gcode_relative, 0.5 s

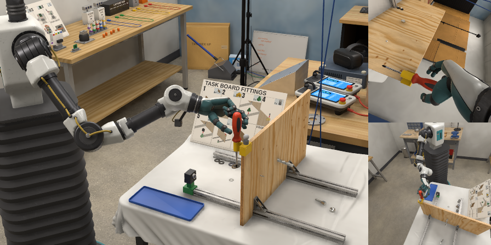R 572 -570 1115, 33 -87 -37, 94 35 1, 56, tips 15 11 124, 26 83 125, 7 82 125, -10 41 63, -21 39 56. Base. Camera -103 -1890 1853, 32 84 -44, 93 -37 -3

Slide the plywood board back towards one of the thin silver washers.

G91 G1 X-6.9 Y17.6 Z11.3 A0.0 B0.0 C0.0 S55.4
M100 (ring) 0.1 -0.5 2.0
M100 (little) -0.8 0.5 2.6
